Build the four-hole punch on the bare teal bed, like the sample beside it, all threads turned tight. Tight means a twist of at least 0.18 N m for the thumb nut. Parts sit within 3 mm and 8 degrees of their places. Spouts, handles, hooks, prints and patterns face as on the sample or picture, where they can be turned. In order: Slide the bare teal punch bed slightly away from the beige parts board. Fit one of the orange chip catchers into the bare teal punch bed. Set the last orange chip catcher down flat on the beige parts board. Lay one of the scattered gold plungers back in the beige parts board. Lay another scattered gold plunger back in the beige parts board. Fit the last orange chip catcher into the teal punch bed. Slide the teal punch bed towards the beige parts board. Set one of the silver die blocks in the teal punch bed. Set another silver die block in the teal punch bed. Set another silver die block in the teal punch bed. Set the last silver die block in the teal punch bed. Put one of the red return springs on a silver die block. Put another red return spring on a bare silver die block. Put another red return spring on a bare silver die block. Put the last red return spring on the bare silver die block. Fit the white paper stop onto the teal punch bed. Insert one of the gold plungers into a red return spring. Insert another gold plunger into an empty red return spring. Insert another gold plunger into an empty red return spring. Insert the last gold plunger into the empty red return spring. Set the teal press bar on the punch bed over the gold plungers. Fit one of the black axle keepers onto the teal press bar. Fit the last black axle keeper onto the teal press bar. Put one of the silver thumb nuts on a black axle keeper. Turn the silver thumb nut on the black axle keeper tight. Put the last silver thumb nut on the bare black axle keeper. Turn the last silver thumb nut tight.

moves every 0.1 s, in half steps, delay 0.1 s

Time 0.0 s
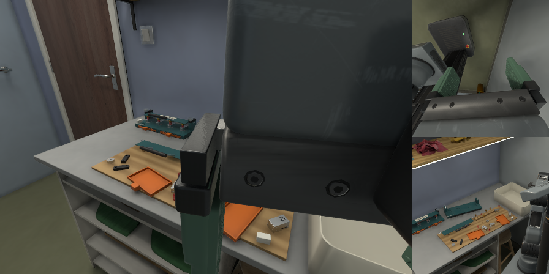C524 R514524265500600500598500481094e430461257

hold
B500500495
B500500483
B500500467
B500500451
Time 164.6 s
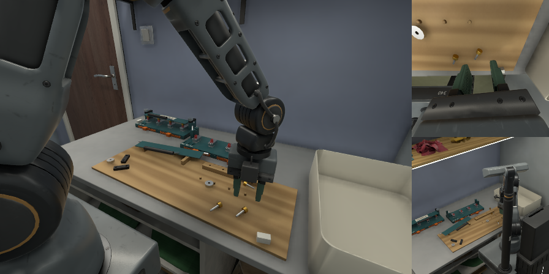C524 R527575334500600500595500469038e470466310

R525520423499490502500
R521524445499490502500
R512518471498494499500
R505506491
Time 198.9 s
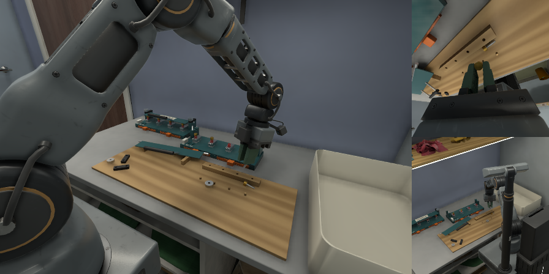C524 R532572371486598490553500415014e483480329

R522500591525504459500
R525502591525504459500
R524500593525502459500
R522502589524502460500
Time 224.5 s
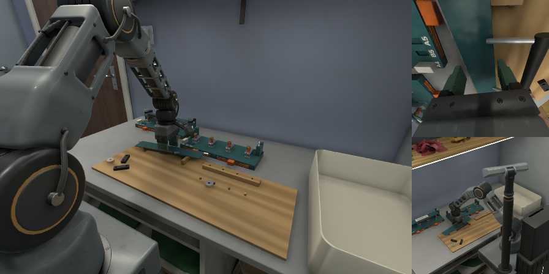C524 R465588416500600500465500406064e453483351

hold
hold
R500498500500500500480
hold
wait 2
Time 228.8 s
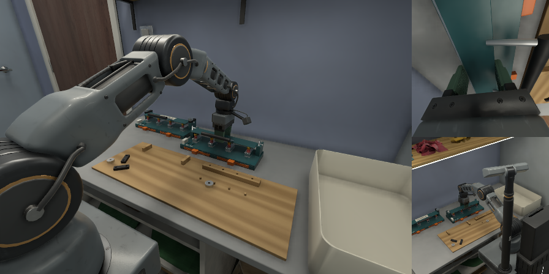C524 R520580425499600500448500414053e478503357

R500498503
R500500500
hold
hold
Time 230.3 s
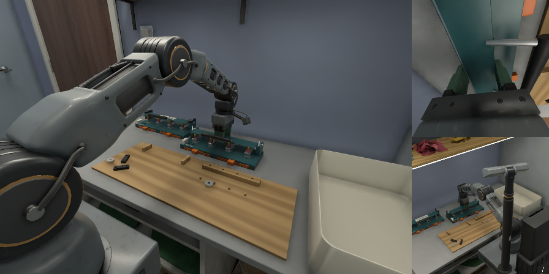C524 R520581426500600500448500414053e478504357

hold
hold
hold
hold
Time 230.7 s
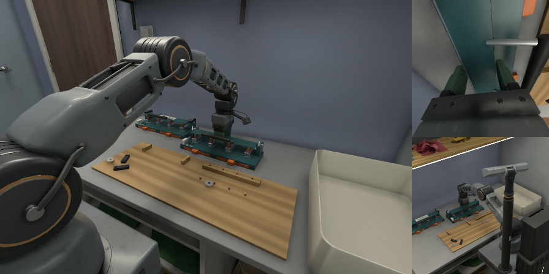C524 R520581426500600500448500414060e478504357

hold
R500476500
R497450500
R488426496
R473422489500498500466
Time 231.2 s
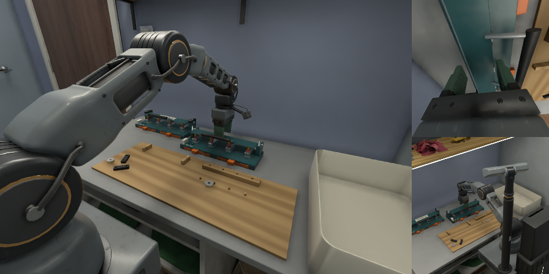C524 R519573426500600500448500414060e477501356

R445442477500490500500
R419474464500482500500
R405496458500478500500
R401506458499476502500
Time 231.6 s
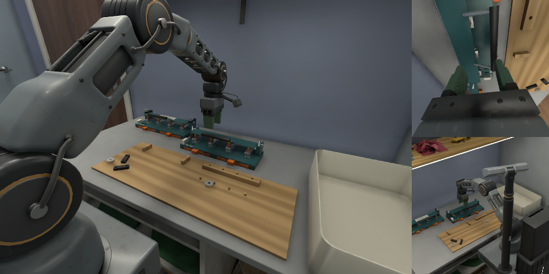C524 R506563420500600500456500410052e470488350

R401510458499476502500
R403512459499478502500
R404514460500478500500
R403516459500476500500
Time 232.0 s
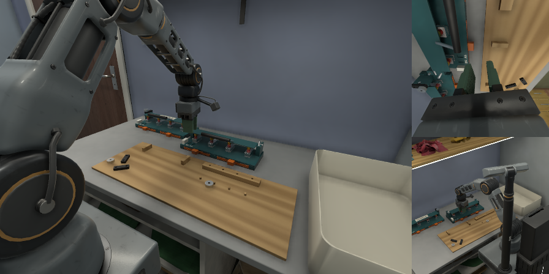C524 R485566411500600500473500404026e459476342

R404516457499476502500
R405518458499478502500
R404522460500478500500
R404522460500476500500
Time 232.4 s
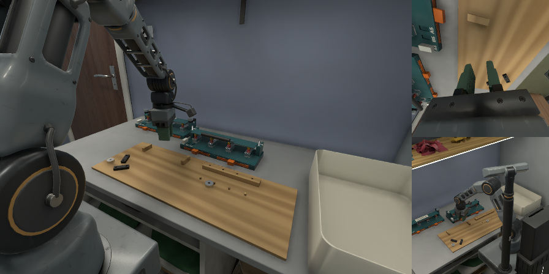C524 R464570402500600500490500400026e451470335

R407522460499478502500
R407524460499478502500
R407528462500478500500
R412530463500476500500
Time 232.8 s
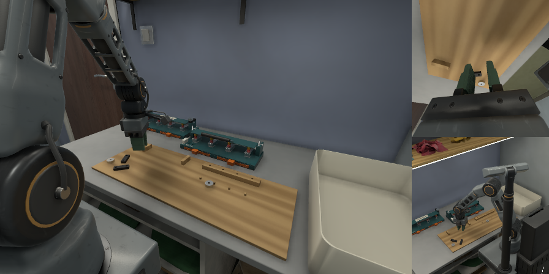C524 R443575393500600500507500400026e443467331

R430534470500476500500
R452532480499478502500
R477520490499486502500
R494506498
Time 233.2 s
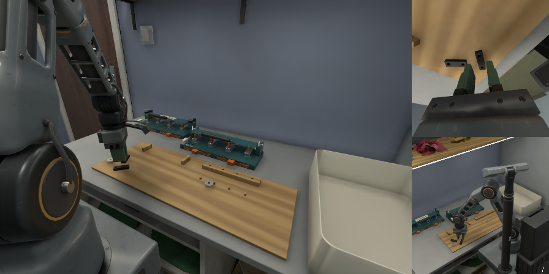C524 R429582388501600500524499403026e437468332

hold
hold
R500520500
R500540500500502500500
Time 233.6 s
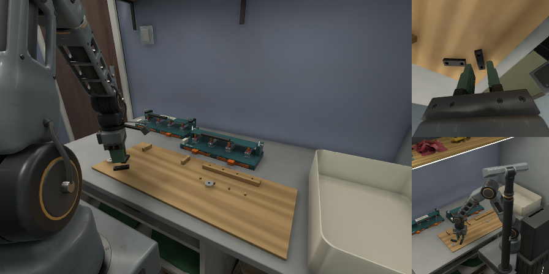C524 R429582388500600500525500403026e436468332

R500544500
R500532500
R500518500
hold
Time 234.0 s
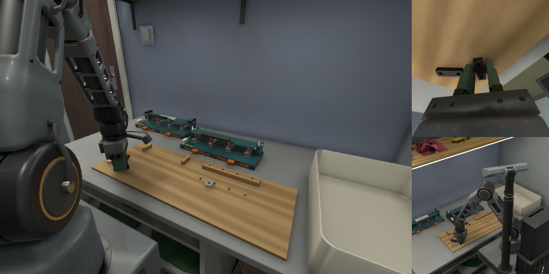C524 R429591388500600500524499403026e436471338

hold
R500498500500500500483
hold
hold
hold
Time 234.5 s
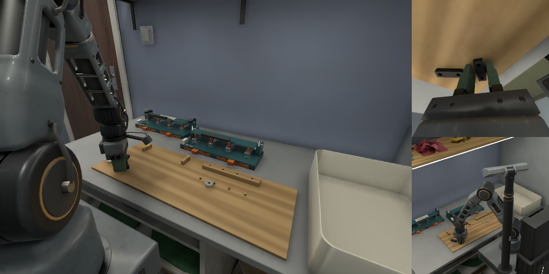C524 R429591388500600500524499403022e436472339

hold
hold
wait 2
R503476502
R509452507500498500500
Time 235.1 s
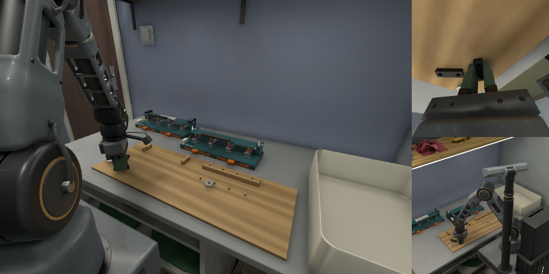C524 R429591388500600500524499403015e436472339

R529440528500488500500
R550440552500480500500
R567452570500476500500
R573464575500474500500
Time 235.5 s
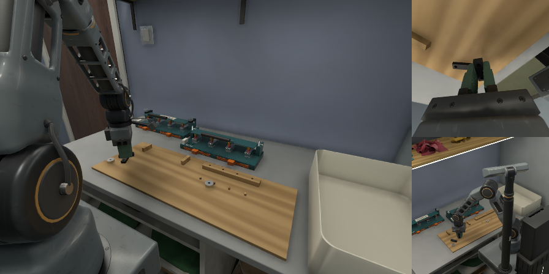C524 R435579394500600500532500405015e439469334

R575474577500474500500
R575476577501474498500
R576478578501474498500
R576482578500474500500
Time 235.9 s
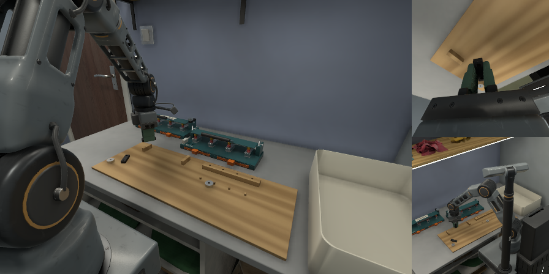C524 R451572410500600500550500413015e445473341

R578484579500474500500
R578486579501474498500
R578488579501474498500
R575492579501474498500
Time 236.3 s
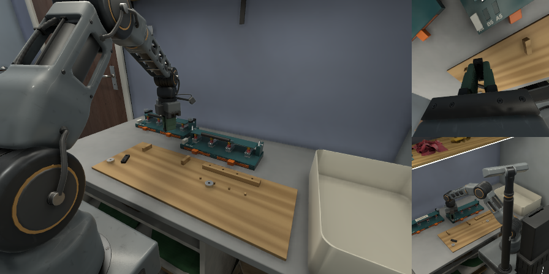C524 R468568427500600499566499425015e453483352

R572496577503476500500
R568500572503478500500
R555508559500476500500
R541518545500476500500
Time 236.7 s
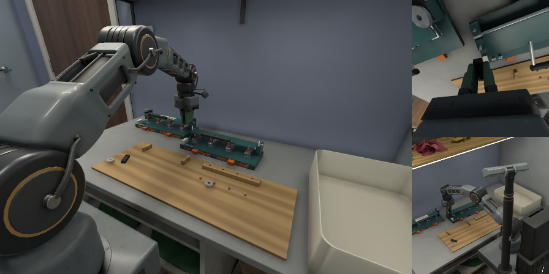C524 R484567443500600500578500438015e461502363

R523516526501482498500
hold
hold
hold
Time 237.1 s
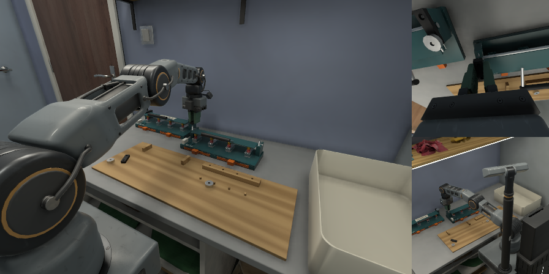C524 R490570449500600499586499449015e464517369

hold
R502502501
R502506501
R500508500
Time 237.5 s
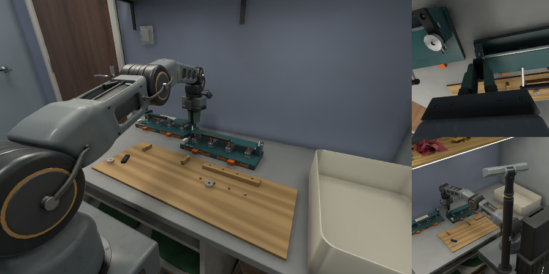C524 R490570449501600500586499448015e464517369

R500508500
R499508502
R500512500
R500512500
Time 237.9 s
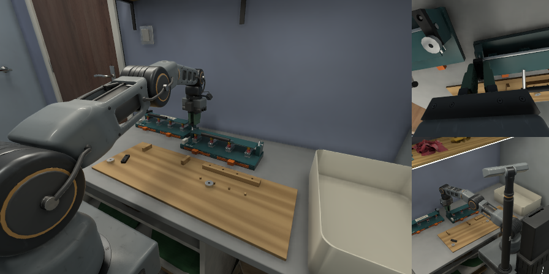C524 R490572450500600500586499448015e464518369

R500510500
R500512500
R500512500
R500512500
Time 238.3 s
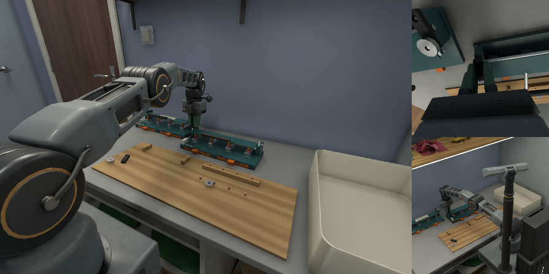C524 R490575450500600500586499448015e464518369

R500512500
R500512500
R500510500
hold
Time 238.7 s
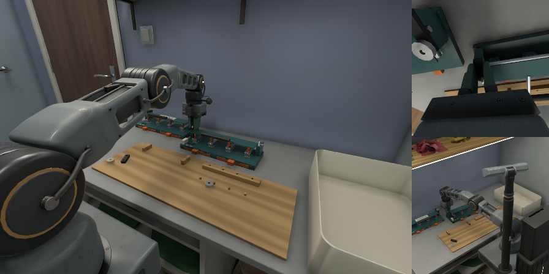C524 R490577450500600500586499448015e464519369

hold
R500504500500500500510
R500504500500500500507
hold
hold
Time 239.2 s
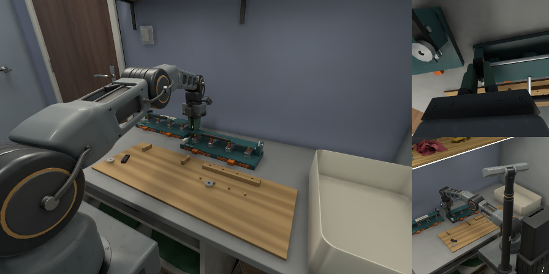C524 R490578449501600500586499448020e464519369

hold
hold
hold
hold
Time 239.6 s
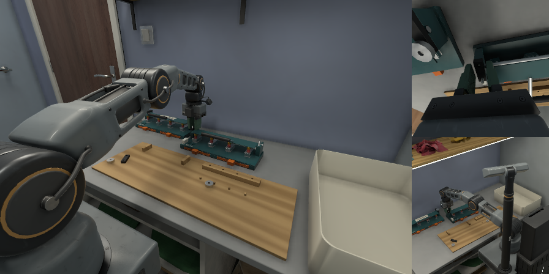C524 R490578450501600500586499448022e464519369

hold
hold
R500476500
R497454498500500500504
R478450483500494500500
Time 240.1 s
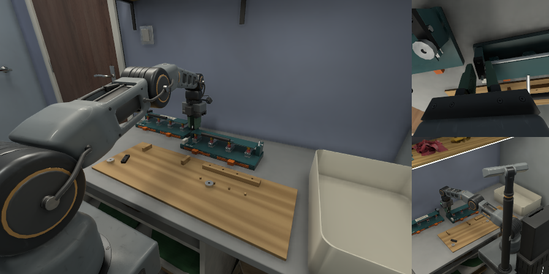C524 R490575450501600500586499448022e464519369

R456460468500488500500
R439472454500484500500
R428490443500482500500
R422504438499482502500
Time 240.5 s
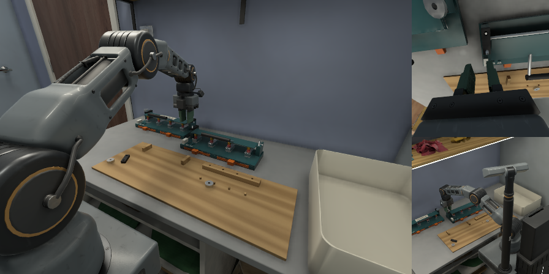C524 R479567442501600500590499456026e459501363

R418512436499480502500
R417514437499480502500
R419516438500482500500
R422518438500482500500
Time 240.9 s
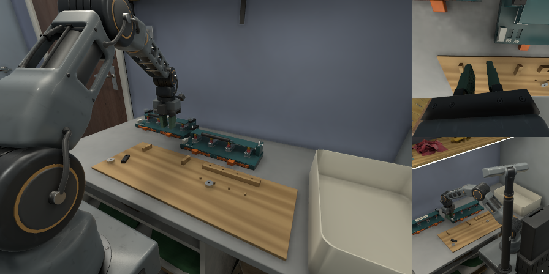C524 R462570429500600500595500470026e451485354

R422518438497482500500
R420520440497482500500
R420522440499482502500
R422524441499482502500
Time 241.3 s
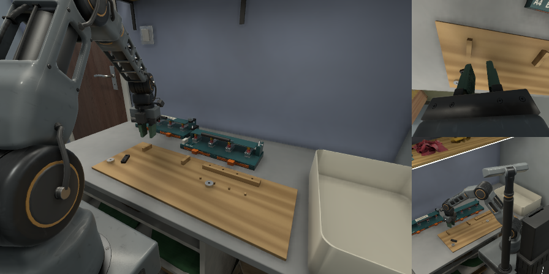C524 R444574416501600500599499483026e443477346

R423526442500482500500
R438528453500482500500
R454532464499482502500
R473524479499486502500
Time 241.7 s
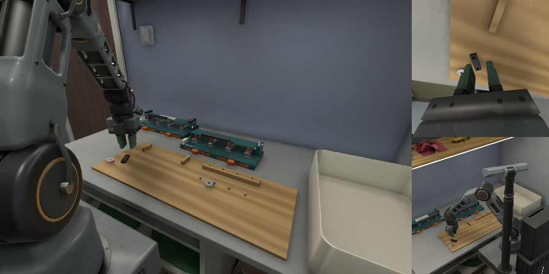C524 R429580404501600500600499497026e437473341

R489512491
hold
hold
R500502500
R500518500
